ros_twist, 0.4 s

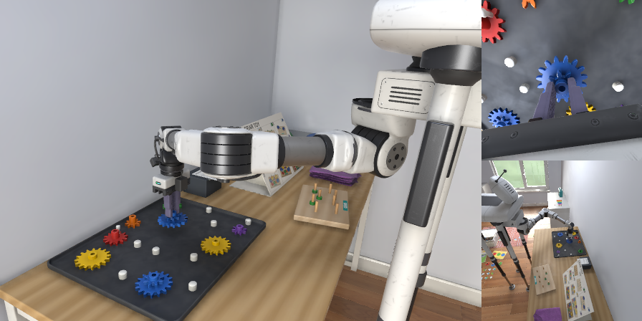R 737 161 88, 0 0 -100, 13 -99 0, 21. Base. Camera 59 761 553, 56 -77 -32, -80 -60 5

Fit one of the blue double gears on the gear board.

twist: {linear: {x: -0.106, y: -0.160, z: 0.096}, angular: {x: 0.00, y: 0.02, z: -0.16}}
gripper: {position: 0.000}
cmd_vel: {linear: {x: 0.000, y: 0.000}, angular: {z: 0.000}}
